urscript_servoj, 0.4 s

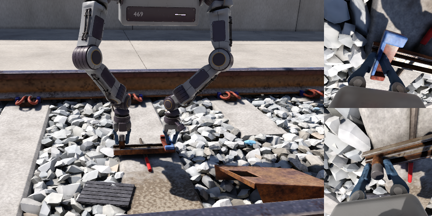R joints 32 16 41 81 14 45 -32, 38 -146 72, 0 0 -100, 1 100 0, 24. L joints 22 8 57 67 22 46 -41, 44 68 61, -1 0 -100, -1 -100 0, 7. Torso joints 13. Base. Camera 1465 -278 737, -92 19 -34, 19 98 3
servoj([0.5582, 0.2836, 0.7106, 1.4097, 0.2436, 0.7936, -0.5540]) # right
rq_move(171) # right
servoj([0.3888, 0.1357, 1.0013, 1.1775, 0.3806, 0.8111, -0.7120]) # left
rq_move(232) # left
set_torso([0.013])
set_base([0.000, 0.000, 0.0000])

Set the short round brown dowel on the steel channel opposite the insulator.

servoj([0.5570, 0.2827, 0.7097, 1.4085, 0.2425, 0.7937, -0.5541]) # right
rq_move(72) # right
rq_move(178) # left
